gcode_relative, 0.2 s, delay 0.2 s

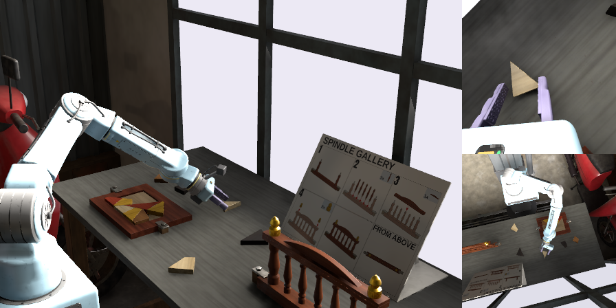R 687 128 25, 61 -44 -66, -59 -81 0, 53. Base. Camera -257 -1257 842, 54 76 -36, 82 -58 -1

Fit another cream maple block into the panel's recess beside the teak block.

G91 G1 X0.0 Y0.0 Z0.0 A0.0 B0.0 C0.0 S40.2
